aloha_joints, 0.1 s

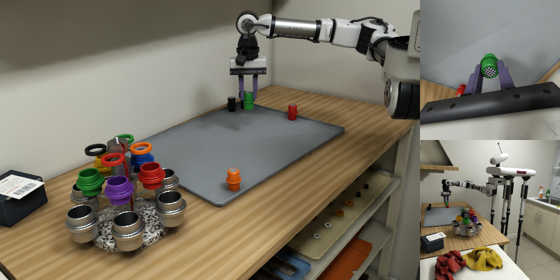R joints 60 96 -82 96 -83 97 -90, 756 -106 141, 0 0 -100, 80 59 0, 28. Torso joints 669. Base. Camera 9 853 541, 63 -65 -41, -73 -68 -5
[1.044, 1.684, -1.431, 1.669, -1.440, 1.699, -1.565, 0.26, 0.669, 0.000, 0.000, 0.000]

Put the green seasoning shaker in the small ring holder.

[0.967, 1.711, -1.412, 1.712, -1.402, 1.707, -1.443, 0.16, 0.669, 0.000, 0.000, 0.000]
